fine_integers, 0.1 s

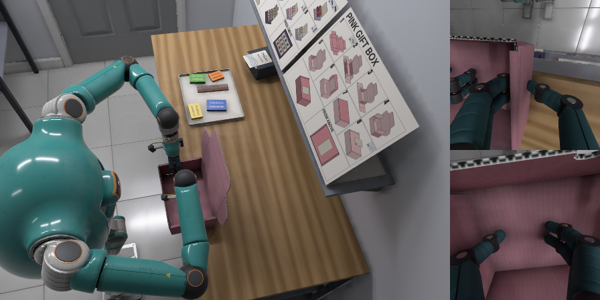R 389 -23 840, 0 2 -100, 3 100 2, 59, tips 0 -39 146, 12 37 146, -12 38 147. L 368 142 862, 0 -28 -96, -3 96 -28, 4, tips 0 10 142, 12 -11 145, -12 -11 145. Base. Camera 335 -531 2120, 16 49 -86, 98 -21 7
38890,-2284,83966,548,31367,259,5925,0,-3885,14569,1152,3742,14640,-1152,3758,14654,36824,14232,86162,454,-31102,4372,417,0,1010,14226,1151,-1114,14521,-1152,-1121,14455,0,0,0

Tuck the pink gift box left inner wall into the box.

38879,-2224,82549,520,31424,859,5515,0,-3446,14692,1151,3774,14643,-1151,3708,14682,37009,14158,85980,480,-31271,2202,0,0,-325,13548,1152,483,13796,-1152,289,13773,6,-13,-2
